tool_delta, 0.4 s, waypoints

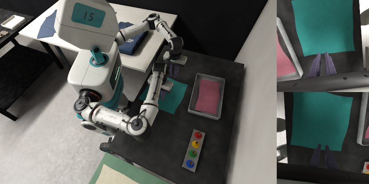R 64 868 529, 5 100 -2, 87 -5 -49, 16. L 160 867 701, 5 100 -1, -87 5 49, 16. Base. Camera 945, -7 83 55, 100 8 0

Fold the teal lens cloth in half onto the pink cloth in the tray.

R493480499506499502500 L508516499494501502500 B500500500
